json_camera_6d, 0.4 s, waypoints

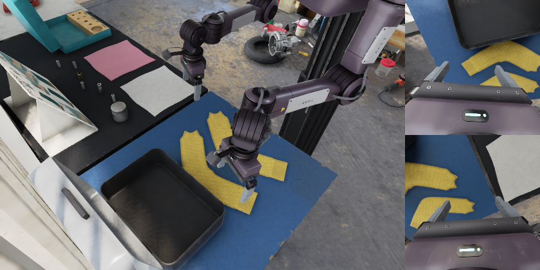R -41 -175 1018, -6 66 75, -36 -71 60, 108. L 80 121 755, -10 68 73, -46 -68 57, 110. Base. Camera 820, 3 -65 -75
{"right": {"position": [-0.041, -0.175, 1.018], "rotation": [-0.929, 0.238, -0.283, -0.365, -0.714, 0.597], "gripper": 0.108}, "left": {"position": [0.080, 0.121, 0.755], "rotation": [-0.881, 0.275, -0.384, -0.461, -0.680, 0.571], "gripper": 0.110}, "base": [0.000, 0.000, 0.000]}

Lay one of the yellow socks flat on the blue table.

{"right": {"position": [-0.024, -0.113, 0.997], "rotation": [-0.956, 0.035, -0.292, -0.218, -0.749, 0.626], "gripper": 0.066}, "left": {"position": [0.118, 0.119, 0.793], "rotation": [-0.674, 0.383, -0.632, -0.720, -0.533, 0.444], "gripper": 0.071}, "base": [0.000, 0.000, 0.000]}
